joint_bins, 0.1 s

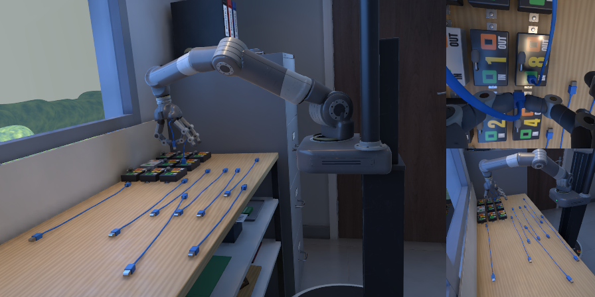R joints -29 56 -61 71 -108 -100 2, 694 -46 114, -11 -7 -99, -99 -3 11, 9, tips 0 -19 158, 30 95 176, 0 13 159, -30 96 176. Torso joints 709. Base. Camera -11 1330 378, 33 -92 -19, -94 -32 -9

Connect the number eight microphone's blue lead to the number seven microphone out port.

140 131 131 118 130 124 126 0 128 128 128 128 128 128 128 128 128 128 128 128 128 128 128 128
